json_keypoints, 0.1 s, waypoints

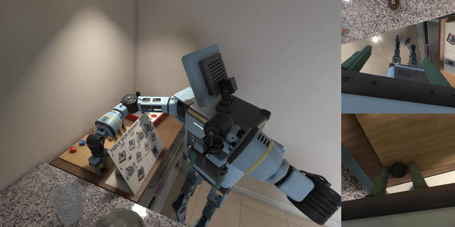R 499 -380 905, -3 10 -99, -92 -39 -1, 45. L 326 166 1287, 0 0 -100, 0 -100 0, 110. Base. Camera 762 402 1825, -59 -60 -54, -76 65 10
{"right": {"points": [503.1, -392.2, 1023.8, 528.9, -367.6, 904.8, 469.3, -392.7, 904.3]}, "left": {"points": [326.0, 166.2, 1406.9, 325.9, 100.9, 1287.1, 326.0, 230.9, 1286.8]}, "base": [0.0, 0.0, 0.000]}

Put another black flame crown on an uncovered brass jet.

{"right": {"points": [503.6, -391.6, 1024.5, 517.3, -372.0, 905.2, 479.8, -387.8, 905.2]}, "left": {"points": [325.6, 166.1, 1406.7, 326.0, 100.8, 1286.9, 326.2, 230.8, 1286.6]}, "base": [0.2, 0.1, 0.000]}
